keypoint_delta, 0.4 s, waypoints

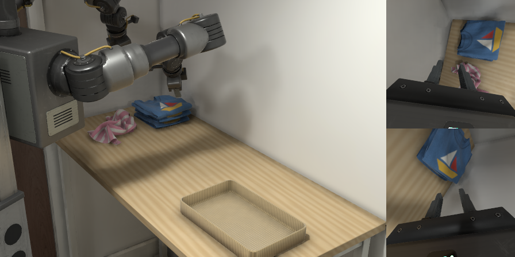R -58 696 1926, 12 78 62, -4 -61 79, 40. L -264 603 2025, 8 87 48, 53 37 -76, 39. Base. Camera 867, 0 41 91, 100 0 0

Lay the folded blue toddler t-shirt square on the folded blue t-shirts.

R423471420478509483533518477 L500500500 B500500500
